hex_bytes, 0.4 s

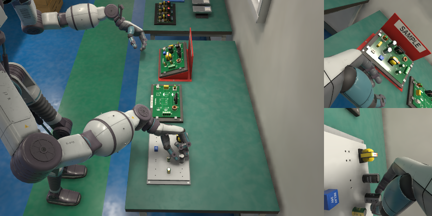R 89 1068 736, 38 71 -60, 87 -5 49, 10, tips 21 35 154, 23 77 156, 9 54 92. L -125 1021 1445, 24 41 -88, -79 -44 -42, 30, tips 22 -33 153, 30 -83 154, 6 -83 154. Base. Camera 1122, 1 73 69, 100 -1 0

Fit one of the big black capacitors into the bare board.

7DE7FB7ED800800800FFF80A86A7F180A7B17EA8017FD7BC800800800800800800BEE800800800800800800800800800800800800
